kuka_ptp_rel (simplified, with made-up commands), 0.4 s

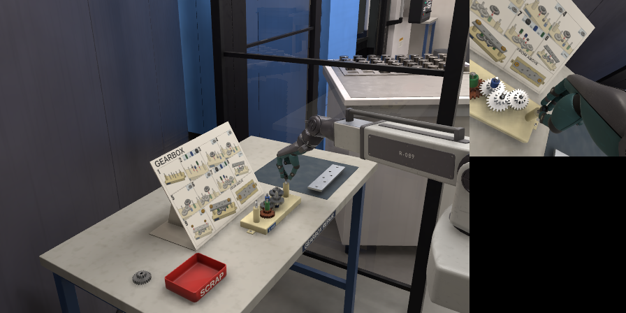R joints 25 83 97 18 -49 -30, 684 -237 108, 2 0 -100, 100 -5 2, 10, tips 15 35 122, 23 60 122, 6 59 121, -8 30 69, -17 30 61. Torso joints 711. Base. Camera 22 999 778, 53 -75 -39, -82 -57 -3

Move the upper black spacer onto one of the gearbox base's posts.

PTP_REL {A1 0.01, A2 -1.61, A3 2.5, A4 0.47, A5 1.52, A6 -0.70}
GRIP(0.0)
